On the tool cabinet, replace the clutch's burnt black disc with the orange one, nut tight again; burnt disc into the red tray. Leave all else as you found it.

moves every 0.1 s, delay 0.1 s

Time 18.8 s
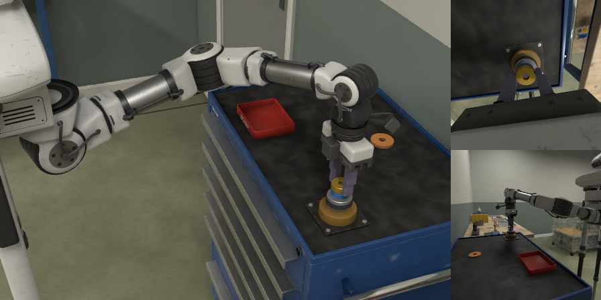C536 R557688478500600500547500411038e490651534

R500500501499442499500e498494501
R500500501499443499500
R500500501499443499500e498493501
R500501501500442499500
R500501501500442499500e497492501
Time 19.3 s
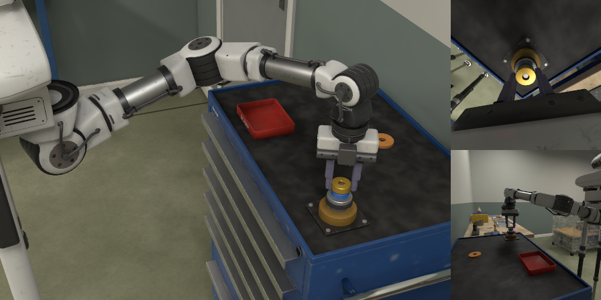C536 R558688478500600500600500496038e489647534

R500501501500442499500
R499501501500443499500e496490501
R499501501500443499500
R499501501500443500500e496490500
R499501501500442500500
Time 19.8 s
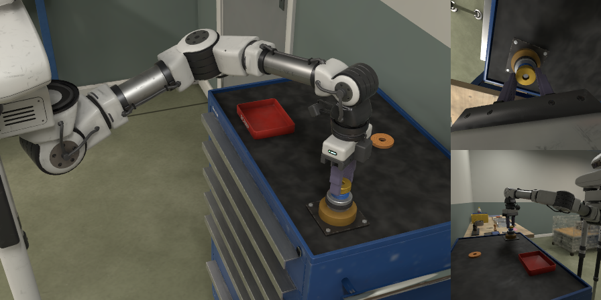C536 R558688478500600499553500585038e488643534

R499501501500442500500e497490499
R499501501500443500500
R499501501500443500500e497489498
R499501501500442500500
R499501501500442500500e500502501
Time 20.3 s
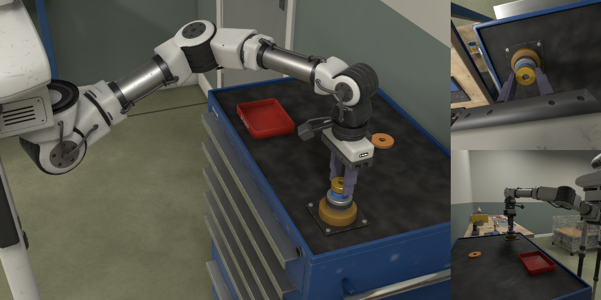C536 R558688478500600500453500588038e486638533

R499501501500443500500
R499501501500443500500e498496500
R499501501500443499500e499499501
R499501501500442499500
R499501501500446499510
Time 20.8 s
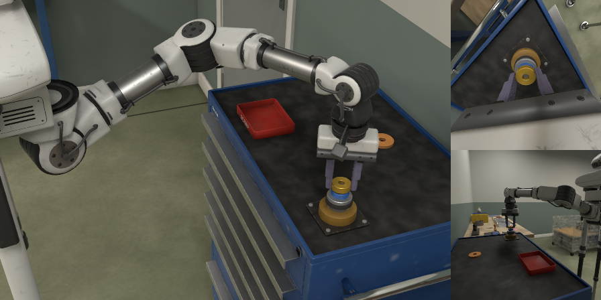C536 R558688478500600500400500504038e486637533

R499501501500463499508
hold
R499501501500517500500
R499501501500543500500e502506502
R500500500500556500500
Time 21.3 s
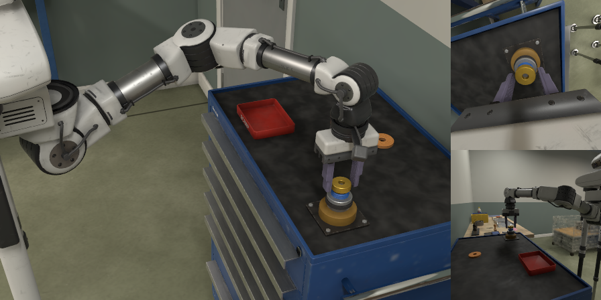C536 R557688478500600500402500480047e486638533

R501500499501558500500e503509501
R501500499500557500500
R500500500500557500500e503508501
R500500500500557500500
R500500500501557500500e502506500
